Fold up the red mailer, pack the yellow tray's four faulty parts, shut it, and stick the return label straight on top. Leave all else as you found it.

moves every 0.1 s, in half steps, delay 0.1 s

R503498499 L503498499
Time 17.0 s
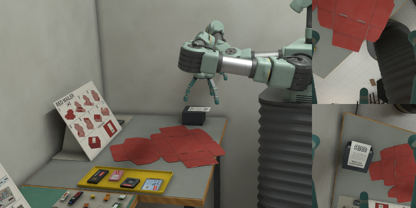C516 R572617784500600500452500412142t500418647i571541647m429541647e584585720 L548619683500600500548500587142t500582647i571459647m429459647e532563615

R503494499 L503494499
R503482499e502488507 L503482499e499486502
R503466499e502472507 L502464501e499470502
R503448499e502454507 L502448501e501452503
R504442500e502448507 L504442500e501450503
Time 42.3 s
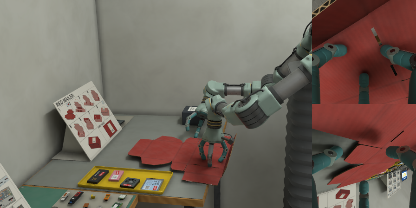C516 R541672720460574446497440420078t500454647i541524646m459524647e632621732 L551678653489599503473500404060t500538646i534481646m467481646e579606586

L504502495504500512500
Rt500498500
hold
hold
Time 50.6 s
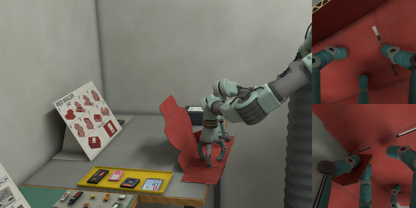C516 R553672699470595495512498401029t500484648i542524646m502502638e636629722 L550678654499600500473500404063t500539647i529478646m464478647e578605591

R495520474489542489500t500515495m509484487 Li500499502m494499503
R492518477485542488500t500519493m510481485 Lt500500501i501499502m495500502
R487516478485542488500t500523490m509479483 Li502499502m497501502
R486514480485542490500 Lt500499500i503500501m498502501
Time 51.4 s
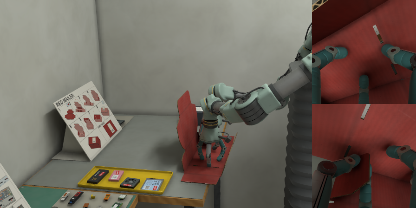C516 R550675693476597496461487409029t500484649i542524646m502503638e631630709 L550678655499600501473501404064t500540647i530479646m463478647e578605591

Rt500510494m506487491 Lt500497500i506502502m502504501
Rt500514492m508483487 Li507502502m503504500
Rt500519491m509479484 Li507502502m504505500
Rt500523489m509479483 Lt500496500i508502502
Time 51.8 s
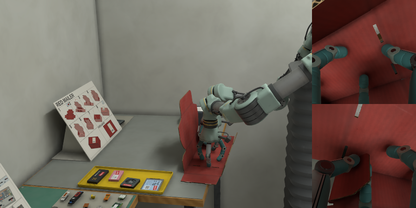C516 R550675693476597495460485410029t500484647i542524646m502502638e631630709 L550678655499600501473501404063t500540647i531479646m464479647e578605591

R501506496501500503500t500526488 Lm504505500
R506510496505500504500 Li508503502m505506500
R504514495505498504500 Li509503502
R500514494 Lt500495500m506507500
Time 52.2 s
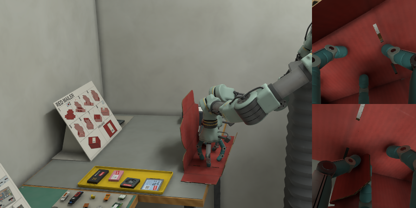C516 R550676693475597498460488409028t500486648i542524646m502503638e633631709 L550678655499600501474501404063t500540647i531480646m464479647e578605591

R498516495 Li510503502
R500518496t500504499m503492497 Lm507507499
Rt500506498i502500502m505488494 Lt500495500
Rt500509496i503501502m507483490 Lt500495500i509503502
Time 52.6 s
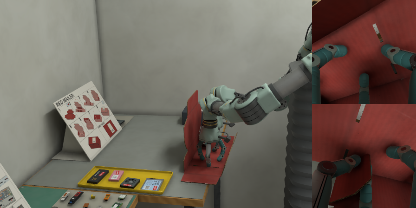C516 R550677693474597498460487409028t500484648i541523645m502503639e633631709 L550678654499600501473501404059t500538647i534480646m468483647e578604592

Rt500513494i504502503m509479485
R499516497502500501500t500517492m509479483
Rt500522489i505504503m509479483 Lm501501500
R499516497 Li505502502m500500501
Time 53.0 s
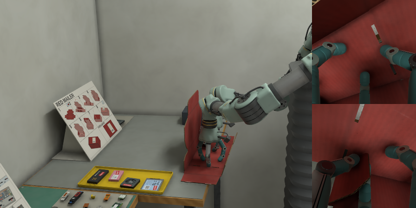C516 R550677693475597497460487409028t500483648i540523646m503501638e632631709 L549678654500600500473500404059t500537647i537482646m470484646e578604592

Lt500498500i503502502m499499500
Li502501503m499498501
L508522490m498498501
L507500488500502500500i500500503m498497501
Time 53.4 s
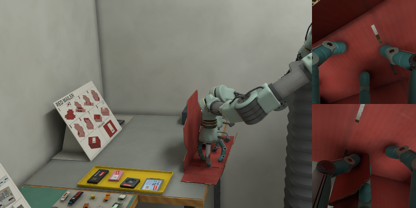C516 R551677693475597497460487409028t500484648i540523647m503501638e632631709 L550678654500600501473501404059t500537646i537482647m469484646e578604592

L504476480503502499500t500499501m498496501
L492450465508500495500t500502500i502500501m499497500
L478436451519496490500i498499499
L471450435527492485500t500502500i497499498
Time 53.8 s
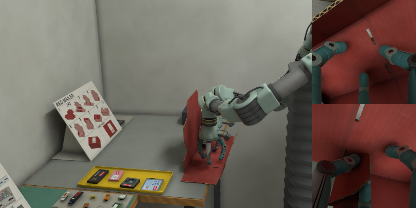C516 R550677693476597497460487409028t500484648i541523647m503501638e632631709 L549672649504600506473507404061t500537647i536482648m467481647e576602582

L469472426533490481500i497499498
L466484422535488477500t500501500
L464486422535486477500
L463486423536486480500
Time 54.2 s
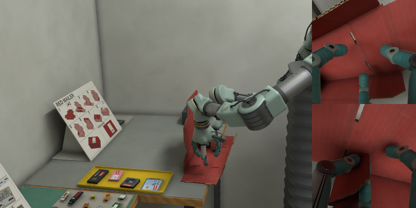C516 R550677693476597497460487409028t500484648i541523647m503501638e632631709 L543667636516595528483530406061t500538647i533481647m467480647e578601566

L462488425535484481500
L455490429534484485500
L441492443528484489500
L425500471519486496500
